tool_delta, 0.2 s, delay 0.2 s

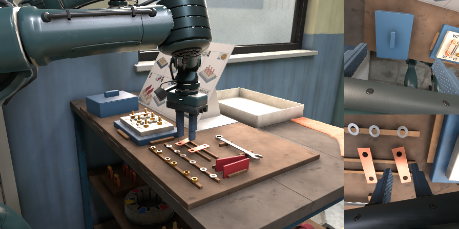R 41 309 771, 1 100 0, -74 1 67, 31. L -190 90 1097, 0 100 0, 53 0 -85, 110. Base. Camera 355, 0 31 95, 100 0 0

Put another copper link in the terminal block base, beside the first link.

R502502512499501500500 B500500500
